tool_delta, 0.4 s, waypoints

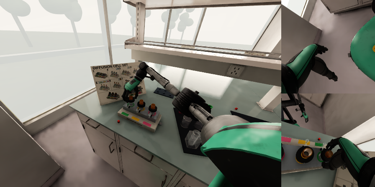R -43 376 510, -1 100 0, -82 -1 -58, 55, tips 14 12 124, 24 81 125, 7 82 126, -10 40 63, -22 39 58. L -311 923 -183, -7 98 -20, 47 -14 -87, 96, tips 15 12 123, 21 -106 124, 4 -106 125, -13 -107 122, -28 -104 102. Base. Head -32 28. Camera 1341, 3 54 84, 100 -5 0

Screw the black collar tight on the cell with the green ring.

R501501499500500473499t500500500i499500500m500499499r500501502l501500502 L500500500 B500500500
